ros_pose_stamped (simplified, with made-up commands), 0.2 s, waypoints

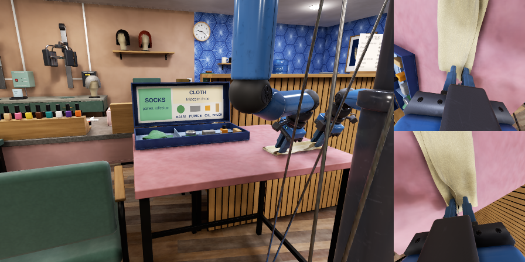R 444 -162 29, 45 13 -88, 85 24 47, 18. L 371 20 28, 45 12 -88, -85 -24 -47, 18. Base. Camera -464 366 309, 97 -1 -25, -1 -100 0
right_pose: {position: {x: 0.4435, y: -0.1622, z: 0.0285}, orientation: {x: 0.585, y: 0.774, z: 0.195, w: 0.145}}
right_gripper: {position: 0.0181}
left_pose: {position: {x: 0.3709, y: 0.0203, z: 0.0284}, orientation: {x: -0.774, y: 0.585, z: -0.148, w: 0.191}}
left_gripper: {position: 0.0178}
base: {forward: 0.0000, left: 0.0000, turn_left: 0.000}

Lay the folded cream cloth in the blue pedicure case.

right_pose: {position: {x: 0.4385, y: -0.1639, z: 0.0285}, orientation: {x: 0.587, y: 0.778, z: 0.176, w: 0.135}}
left_pose: {position: {x: 0.3658, y: 0.0185, z: 0.0283}, orientation: {x: -0.778, y: 0.587, z: -0.136, w: 0.176}}
base: {forward: 0.0001, left: 0.0000, turn_left: 0.000}
